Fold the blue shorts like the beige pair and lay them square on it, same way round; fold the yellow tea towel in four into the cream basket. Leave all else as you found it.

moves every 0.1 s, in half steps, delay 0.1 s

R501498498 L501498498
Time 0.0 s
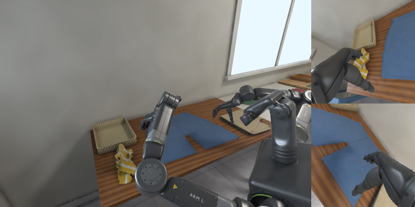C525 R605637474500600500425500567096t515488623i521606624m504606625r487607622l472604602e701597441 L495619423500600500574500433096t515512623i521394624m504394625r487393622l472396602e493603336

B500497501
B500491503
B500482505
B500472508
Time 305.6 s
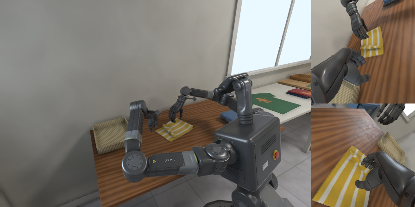C525 R538657511501600501423502436052t515513624i521580625m504580625r487581622l472583609e628622520 L493638457502600504456505410034t515478624i521429625m504429625r487428622l473426609e477620365

R540526544497498503500 L513486452495482503500
R536524537497498503500 L512490458495484503500
R528520528 L509494467495488503500
R521512522 L506494477498492501500
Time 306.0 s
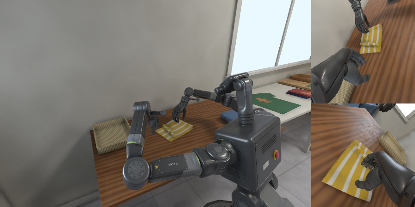C525 R545662519499600499424498435052t515513624i521580625m504580625r487581622l472583609e635626521 L494636447500600501468501405034t515478624i521429625m504429625r487428622l473426609e479619356

R511504511
L504496495
hold
hold
R502506501
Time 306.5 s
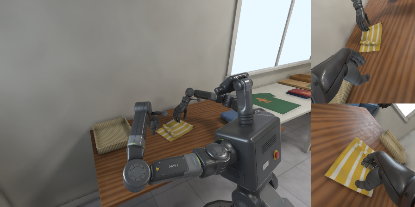C525 R547663521499600499424498435052t515513624i521580625m504580625r487581622l472583609e637627522 L495635445500600500470500405034t515478624i521429625m504429625r487428622l473426609e479619353

R501516502
R501526502
R501530502
R502532501
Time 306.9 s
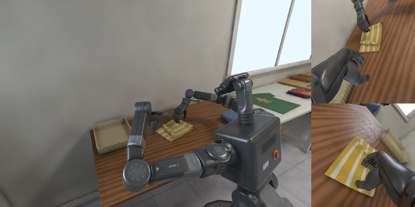C525 R547667522499600499424498435052t515513624i521580625m504580625r487581622l472583609e637629522 L495635445500600500470500405034t515478624i521429625m504429625r487428622l473426609e479619353

R502530501
R502528499
R502522499
R502512499
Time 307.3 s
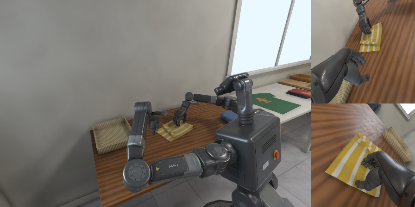C525 R546673522499600499424498435052t515513624i521580625m504580625r487581622l472583609e637632521 L495635445500600500470500405034t515478624i521429625m504429625r487428622l473426609e479619353

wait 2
Rt501501500
hold
R504504501t500506500i500495500m500495500r500495500l500496500
R506504502
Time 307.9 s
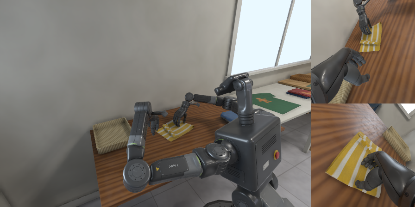C525 R546674522499600499424499435053t515513624i521580625m504580625r487581622l472583609e637633521 L495635445500600500470500405034t515478624i521429625m504429625r487428622l473426609e479619353

R507504504498498501500i500495500m500495500r500495500l500496500e504500501
R508504502t501505500i500495500m500495500r500495500l500496500
R507504504m500495500r500495500l500496500
R508504502t501504500i500496500m500495500r500495500l500496500
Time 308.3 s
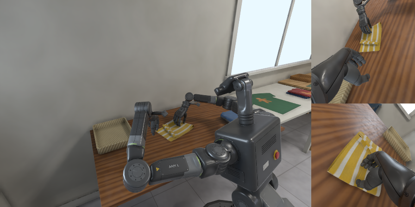C525 R547674523499600499424498435042t514517624i521574625m504574625r487574622l472578609e638632522 L495635445500600500470500405034t515478624i521429625m504429625r487428622l473426609e479619353

R507506504t501504500i500496500m500495500r500495500l500495500
R509506505t500504500i500496500m500495500r500495500l500495500
R509504505t501504500i500496500m500495500r500495500l500495500
R509504505t500504500i500496500m500495500r500495500l501495500
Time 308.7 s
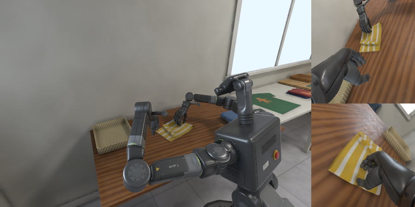C525 R548674523499600499424498435032t515521624i521568625m504567625r487568622l472572609e638632522 L495635445500600500470500405034t515478624i521429625m504429625r487428622l473426609e479619353

R507504504499500502500t501503501i500496500m500495500r500495500l501494500
R507504504t501503501i500495500m500495500r500494500l500494500
R510504503498500501500t500504500i500495500m500495500r500494500l500495500
R510506503498500501500t500505500i500495500m500495500r500494500l500494500
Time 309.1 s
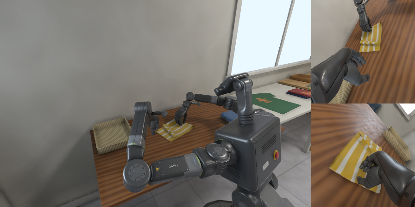C525 R549673524498600499424498435021t515525624i521563625m504561625r487561622l473564609e639632522 L495635445500600500470500405034t515478624i521429625m504429625r487428622l473426609e479619353

R509506505t500505500i500495500m500495500r500494500l500494500
R507506504i500495500m500495500r500494500l500494500
R507506504498500501500t501504500i500495500m500495500r500494500l500494500
R507506504497500503500t501504501i500495500m500495500r500494500l500494500
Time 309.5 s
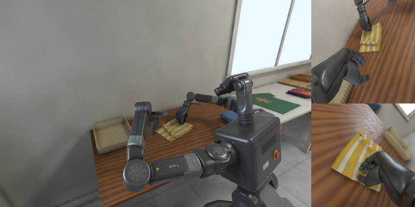C525 R550674525498600498424497435010t514531624i521557626m504555626r487553622l472557610e640633522 L495635445500600500470500405034t515478624i521429625m504429625r487428622l473426609e479619353

R508506502t501504501i500494500m500495500l500494500
Rt500505500i500494499m500495499
R504506499t500506500i500494499m500496500
Rt501506500
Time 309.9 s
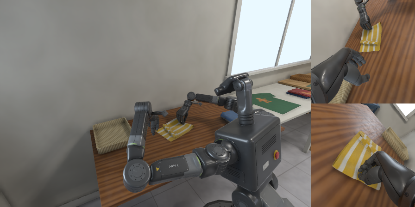C525 R551673526496600497424495435000t514536625i521550626m504548625r487548622l472550610e641633522 L495635445500600500470500405034t515478624i521429625m504429625r487428622l473426609e479619353

Rt501506500
Rt501508499
Rt501509499
Rt502512496i499495498m500497498
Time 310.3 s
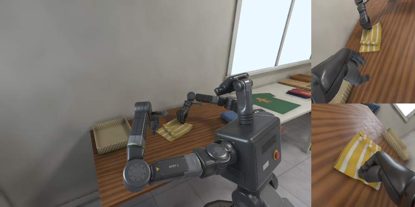C525 R551673526496600497424495435000t514539626i522548625m504547626r487547622l472549610e641633522 L495635445500600500470500405034t515478624i521429625m504429625r487428622l473426609e479619353

Rt504527488i498487494m501493496
Rt507541476i497479489m501489493
Rt509544473i497477487m501488492
Rt509543473i498477487
